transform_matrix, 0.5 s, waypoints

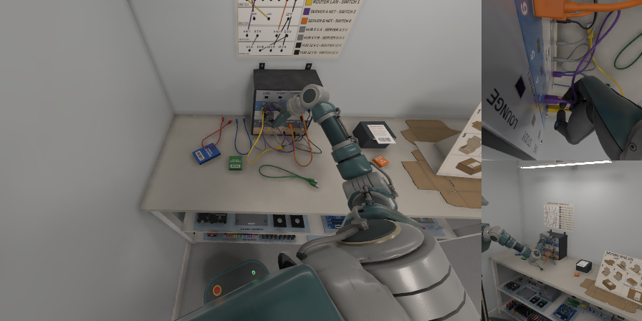R 615 -326 171, 81 56 -16, -21 4 -98, 0, tips 17 35 107, 19 54 110, 7 43 68, -10 40 60, -20 39 54. Base. Camera 117 -31 632, 54 -21 -82, -37 -93 0
matrix: 0.543 -0.215 0.812 0.615 -0.825 0.040 0.563 -0.326 -0.153 -0.976 -0.156 0.171; gripper: 0.000; thumb: 0.017 0.035 0.107; index: 0.019 0.054 0.110; middle: 0.007 0.043 0.068; ring: -0.010 0.040 0.060; little: -0.020 0.039 0.054
base: 0.000 0.000 0.000

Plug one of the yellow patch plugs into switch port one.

matrix: 0.533 -0.239 0.811 0.625 -0.827 0.053 0.559 -0.331 -0.177 -0.969 -0.170 0.172; thumb: 0.021 0.061 0.088; index: 0.026 0.028 0.087; middle: 0.007 0.043 0.064; ring: -0.010 0.041 0.057; little: -0.021 0.040 0.052
